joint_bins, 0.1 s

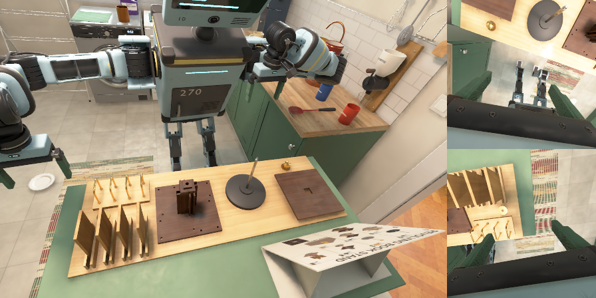R joints 128 77 -91 90 93 -103 13, 455 -532 262, 0 -1 -100, 0 -100 1, 110. L joints 125 40 -64 126 118 -111 93, 328 161 352, 0 0 -100, 0 -100 0, 110. Torso joints 437. Base. Camera 907 -270 749, -63 34 -70, 35 93 13

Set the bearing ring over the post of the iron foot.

128 128 128 127 128 128 127 255 128 127 128 128 128 128 129 255 128 134 141 125
